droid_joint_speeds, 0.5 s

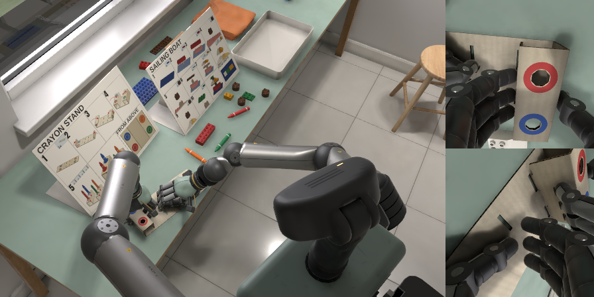R joints 40 37 -58 89 -39 -16 53, 617 -60 24, 42 58 -69, 41 56 72, 4, tips 0 -11 144, 23 11 146, 0 11 147, -23 11 147. L joints 87 4 -113 57 -63 13 55, 629 24 48, 1 -11 -99, 2 99 -11, 39, tips 0 45 145, 23 -11 146, 0 -11 146, -23 -11 147. Torso joints 716. Base. Camera -32 379 1336, 41 -45 -79, -71 -71 3

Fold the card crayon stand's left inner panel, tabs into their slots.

[0.00, 0.00, 0.00, 0.00, 0.00, 0.00, 0.00, 0.77, 0.000, 0.000, 0.000, 0.000, 0.000, 0.000, 0.000, 0.000, 0.000, 0.000, 0.000, 0.000, 0.00, -0.01, 0.00, -0.01, 0.00, 0.00, 0.00, 0.81, 0.000, 0.000, 0.000, 0.000, 0.000, 0.000, 0.000, 0.000, 0.000, 0.000, 0.000, 0.000, 0.000, 0.000, 0.000, 0.000]
